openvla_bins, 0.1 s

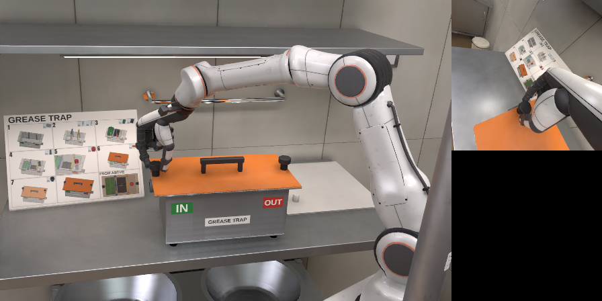R -199 36 1304, -5 92 38, -80 -27 54, 16, tips 15 40 176, 26 91 178, 9 63 98, -14 59 88, -31 57 79. Base. Camera 761, 5 -92 -38

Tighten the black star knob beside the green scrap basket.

128 128 128 128 128 128 4 127 118 130 127 137 130 128 128 128 128 128 128 128 128 128 128 128 128
